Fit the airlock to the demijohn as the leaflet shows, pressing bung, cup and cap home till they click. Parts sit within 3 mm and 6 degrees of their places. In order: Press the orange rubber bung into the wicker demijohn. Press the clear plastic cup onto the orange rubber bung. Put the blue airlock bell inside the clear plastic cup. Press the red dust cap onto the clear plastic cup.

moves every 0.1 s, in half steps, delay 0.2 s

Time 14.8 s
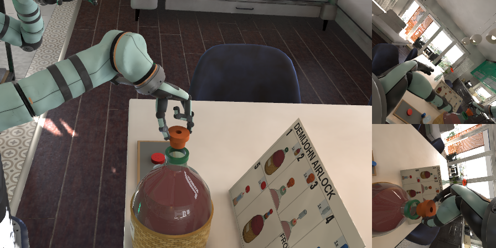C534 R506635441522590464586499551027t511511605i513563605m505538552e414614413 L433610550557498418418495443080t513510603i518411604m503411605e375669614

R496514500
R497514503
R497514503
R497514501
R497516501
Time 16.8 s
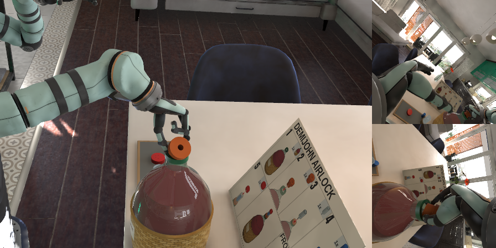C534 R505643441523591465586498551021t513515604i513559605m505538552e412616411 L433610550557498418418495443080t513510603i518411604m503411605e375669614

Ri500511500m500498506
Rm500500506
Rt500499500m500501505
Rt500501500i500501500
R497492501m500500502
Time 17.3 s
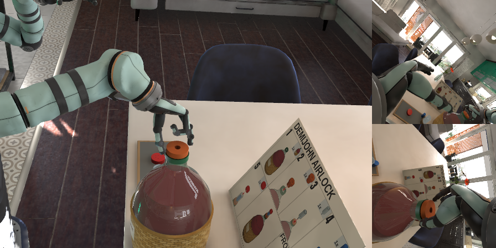C534 R505643441523591465586498551036t513505605i513572605m505537561e412616411 L433610550557498418418495443080t513510603i518411604m503411605e375669614

R497484501
R499478504
R504478506
R517484511
R532494517
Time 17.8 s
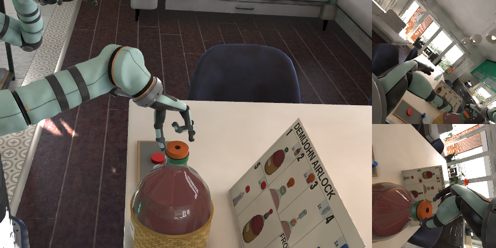C534 R506640442523591465586498551036t513506605i513572605m505536562e413616412 L433610550557498418418495443080t513510603i518411604m503411605e375669614

R532504517
R518512509
R503516503
R497518501
R496522499
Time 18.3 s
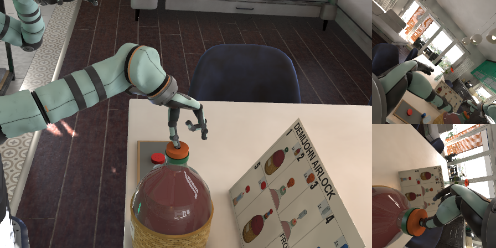C534 R513641445523591465586498551036t512506605i513572605m505536562e419619417 L433610550557498418418495443080t513510603i518411604m503411605e375669614

R499528497
R504528495t507498500
Rt510498501
Rt512498501
R503520488t514499501
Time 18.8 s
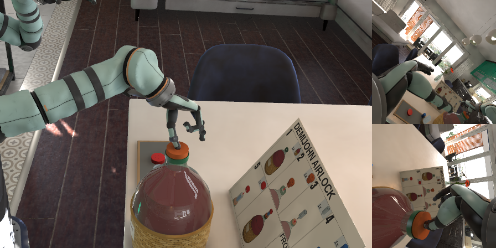C534 R512643446523590463586499551035t505507603i513572605m505536562e419620417 L432610551557498418418495443080t513510603i518411604m503411605e374669614

Rt516499501
R503514488t517497501i500501500
R503504488t518497501
R501490492t519496501
R496472499
R488474519503496499500t513495500
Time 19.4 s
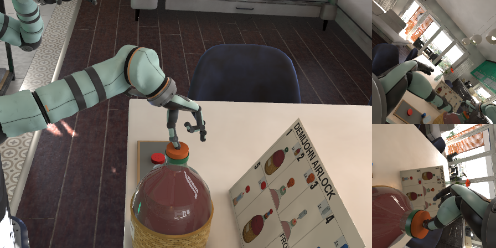C534 R512642445522590463586499551034t511508604i513573605m505536562e419619418 L433610551557498418418495443080t513510603i518411604m503411605e375670614

R477498542501490498500
R470528559499486497500t505497500
R470558570500484500500t502501500
R474570571500484500500t492502500
R471570572499482502500t489503500
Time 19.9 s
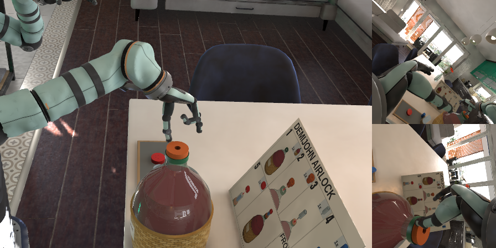C534 R508644454526590465582499558040t525502604i513573605m505536562e419621417 L432610550557498418418495443080t513510603i518411604m503411605e375669614

R468568574499482502500t491503500
R468568574500482500500t495502500
R470570570500482500500
R472574564499486502500
R477580553501490503500t499500500e512538520
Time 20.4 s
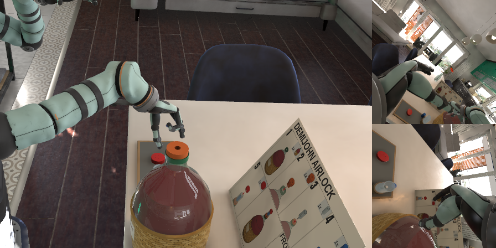C534 R501667476531590470570500572037t514505605i513573605m505536562e421630419 L433610550557498418418495443080t513510603i518411604m503411605e375669614

R482586540
R486574529501498498500
R491552518
R494526510
R496508505500500500500
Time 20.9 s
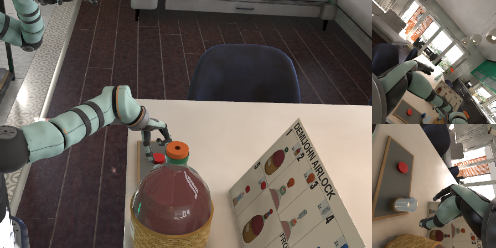C534 R497687486532590471566500575037t513505605i513573605m505536562e423641423 L433610550557498418418495443080t513510603i518411604m503411605e375669614

hold
hold
R497506501
R496518499
R496528499
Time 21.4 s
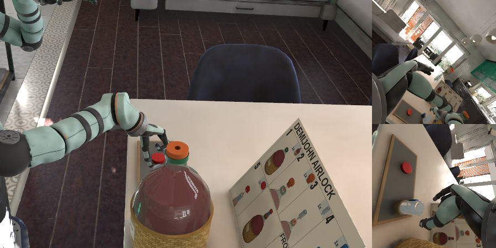C534 R497690487532590471566500575037t513505605i513573605m505536562e423642424 L433610550557498418418495443080t513510603i518411604m503411605e375669614

R497534501
R497532501
R497530501
R497522501
R498514499
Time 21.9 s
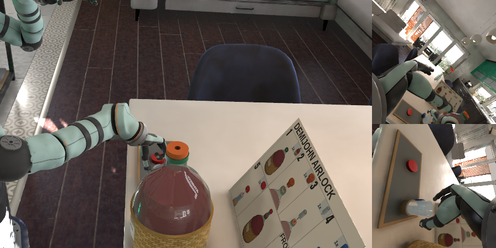C534 R497699487532590471566500575037t513505605i513573605m505536562e422647425 L433610550557498418418495443080t513510603i518411604m503411605e375669614

R496506500
hold
R497496501
hold
Rt500502500i500497500
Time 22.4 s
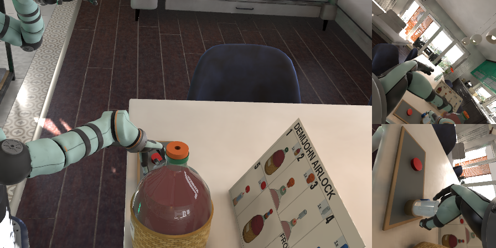C534 R497702487532590471566500575037t513505605i513573605m505536562e422648425 L433610550557498418418495443080t513510603i518411604m503411605e375669614

Rt500504500i500495500
Ri500495500
Rt500504500i500495500
Rt500504500i500495500
Rt500504500i500495500
Rt500504500i500495500
Rt500504500i500495500
Rt500504500i500495500
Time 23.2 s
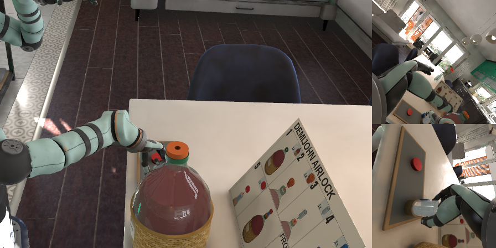C534 R497702487532590471566500575026t513511605i513564605m505536562e422648425 L433610550557498418418495443080t513510603i518411604m503411605e375669614

Rt500504500i500495500
Rt500501500i500501500
Rt500504499i500496499
Rt500508498i501492498m500500498
Rt500511498i501488497m500500497
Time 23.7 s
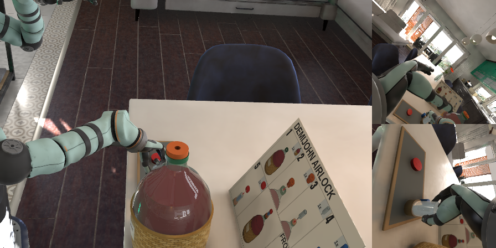C534 R497702487532590471566500575022t513515605i513562605m505536562e422648425 L433610550557498418418495443080t513510603i518411604m503411605e375669614

R497494501i501489498
R497486501i501489498m500500497
R497474501m500500497
R497460501
R497450501m500500497
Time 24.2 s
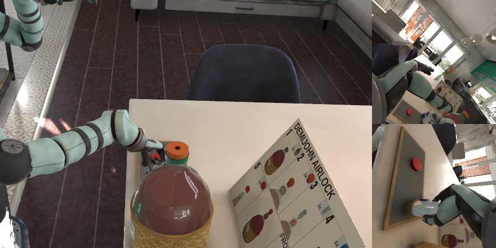C534 R497700487532590471566500575020t513516604i513560605m505536559e422647425 L433610550557498418418495443080t513510603i518411604m503411605e375669614

R497456501
R498468499
R498480499m500500498
R497492501
hold
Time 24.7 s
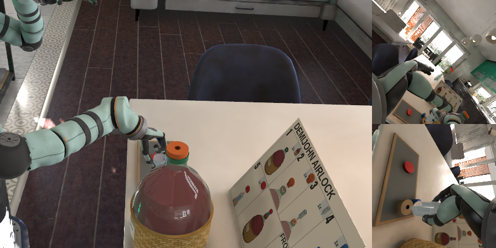C534 R497691486532590471566500575020t513516604i513560605m505536555e422642424 L433610550557498418418495443080t513510603i518411604m503411605e375669614

Rm500501499
R497494501
R498482499
R498466495
R499444487500502500500
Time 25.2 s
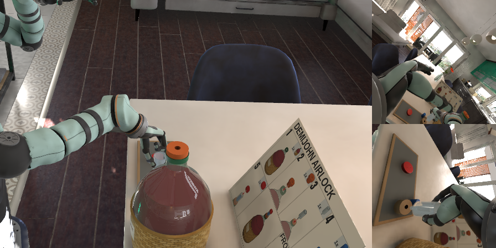C534 R497689486532590471566500575020t513516604i513560605m505537553e422642423 L433610550557498418418495443080t513510603i518411604m503411605e375669614

R503422477500504500500
R505410472500508500500
R506406468500510500500
R504406467498510499500
R505406465497510501500
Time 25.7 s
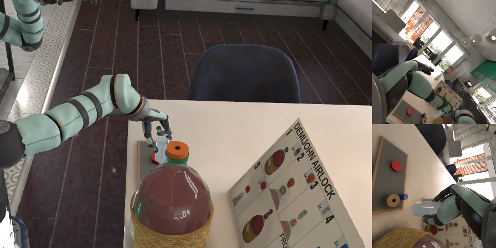C534 R498669480531590470570500571020t513516604i513560605m505537553e421631420 L433610550557498418418495443080t513510603i518411604m503411605e375669614

R505406465499510502500
R505406465500510500500
R504406467498510499500
R504404467498510499500
R505406465500510500500
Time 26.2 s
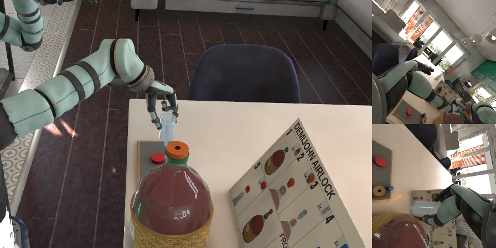C534 R500642469527590466577501564020t513516604i513560605m505537553e420620418 L433610550557498418418495443080t513510603i518411604m503411605e375669614

R506408464500512500500
R506416457498512499500
R509430452498510499500
R512454438498512499500
R512478427498512499500
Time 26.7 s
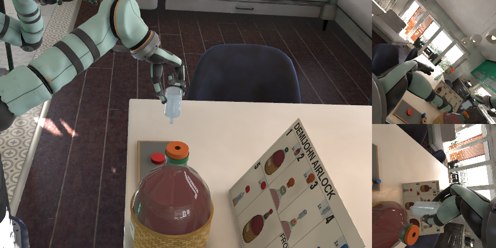C534 R503621456523590464583501556020t513516604i513560605m505537553e420611420 L433610550557498418418495443080t513510603i518411604m503411605e375669614

R510500433498508499500
R509512445t502511499m500500499
R505514465501502498500
R501510481
R499502493
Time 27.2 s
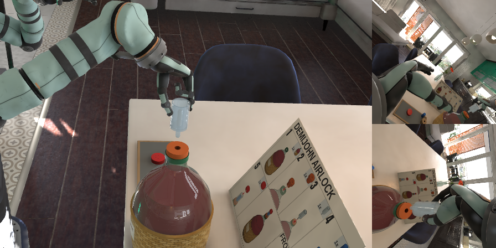C534 R506622442521590463586501551020t513516605i513560605m505537553e417611417 L433610550557498418418495443080t513510603i518411604m503411605e375669614

R496498499498500499500
hold
R497496503
hold
Rt499510498
hold
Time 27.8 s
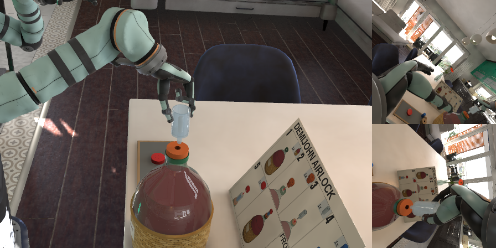C534 R506623440522590462586501551020t514516605i513560605m505537552e417612416 L433610550557498418418495443080t513510603i518411604m503411605e375669614

R497500503
R497504503499500502500
R496508500
R496510500
R497510501
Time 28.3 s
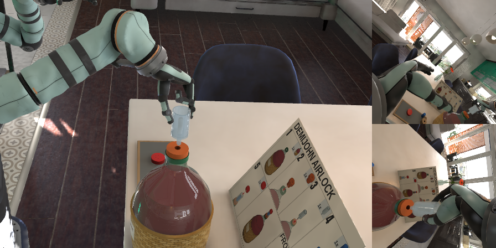C534 R506625441521590462586502551020t513516605i513560605m505537552e417612416 L433610550557498418418495443080t513510603i518411604m503411605e375669614

R497510501
R497510503
R497506503
hold
R496496500
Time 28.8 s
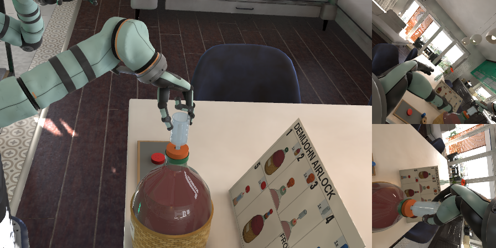C534 R506628441521590462586502551020t512516605i513560605m505537552e416613415 L433610550557498418418495443080t513510603i518411604m503411605e375669614

hold
hold
R497502501t502520495i502481495m500500501
R497508501t504532489i505470488
R497512501t505536486i506466485
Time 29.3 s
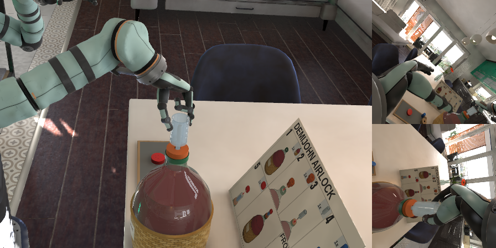C534 R506630441521590462586502551019t513516604i512559605m505537553e416613415 L433610550557498418418495443080t513510603i518411604m503411605e375669614

R497512501t504537485i507465484
R496514500i507465483
R495514502
R497514501m500500499
R500518500
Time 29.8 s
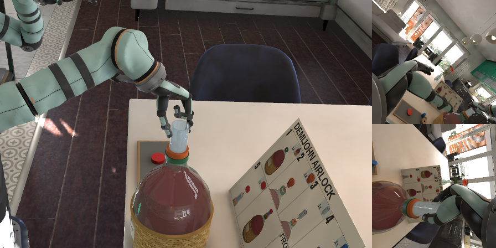C534 R506633441521590462586501551018t513517604i512559605m505537553e415615414 L433610550557498418418495443080t513510603i518411604m503411605e375669614

R501522498499500502500
R501526496
hold
hold
hold
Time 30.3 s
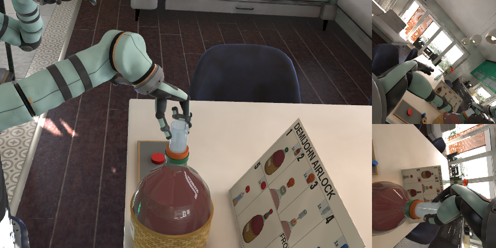C534 R505634441522590461586501551018t510518604i512559605m505537552e415615413 L432610551557498418418495443080t513510603i518411604m503411605e375669614

R504510495t503519495i503481494
R504502495t500501500i500499500
R502500494t500499500i500501500
R500500496i500502500
R500496496t500500499i500502500
R497492497t500499499i500503500
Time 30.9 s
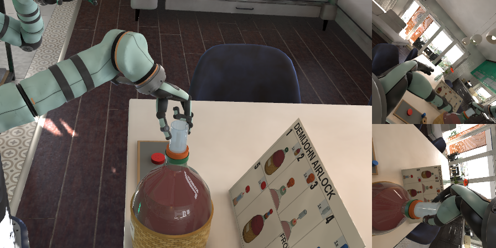C534 R506634441521590461586502551022t511514604i512561605m505537552e415615414 L433610550557498418418495443080t513510603i518411604m503411605e375669614

R498486499t500495500i500508500m500499504
R497476501t501496500i501508500m500500505
R495466507498498499500t501498500i500504500m500501506
R495464513498494499500t501501500i501500500m500500505
R495490528500486500500m500500505
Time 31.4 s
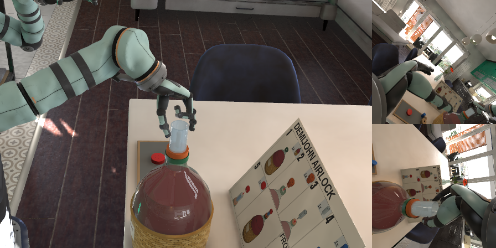C534 R506629441521590461585502552030t512510604i512568605m505537558e416614415 L433610550557498418418495443080t513510603i518411604m503411605e375669614

R496522542501478498500m500499504e504508501
R498546553501470498500
R498558559502466501500
R497564561502466501500
R497562561501466498500
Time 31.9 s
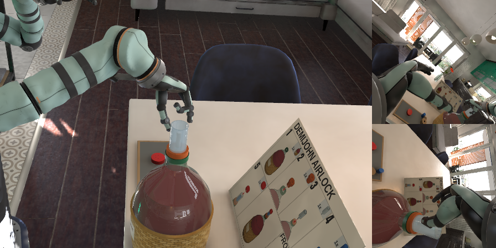C534 R506639454530590468570502572028t512511604i513567605m505537562e417617415 L433610550557498418418495443080t513510603i518411604m503411605e375669614

R495562561501464498500
R495562561503464499500
R495562561503466499500
R497564561501466498500
R498564559501466498500
